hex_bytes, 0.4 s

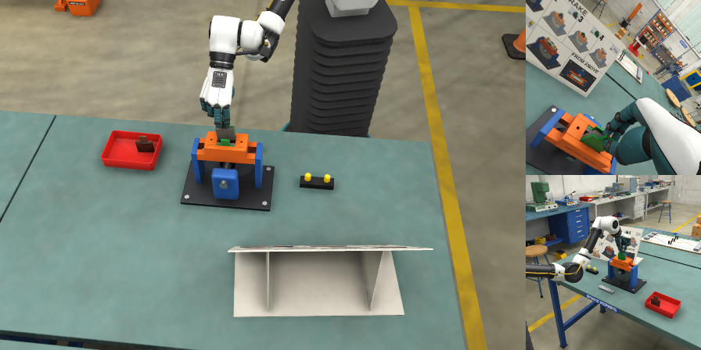R -98 844 823, -7 100 -6, -11 -7 -99, 0, tips 16 38 124, 25 52 125, 6 53 125, -10 43 56, -22 42 51. Base. Camera 1946, 0 79 61, 100 0 0

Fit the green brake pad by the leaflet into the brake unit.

84F7D98787FE75C7F3FFF800800800800800800800800800800800800800800800800800800
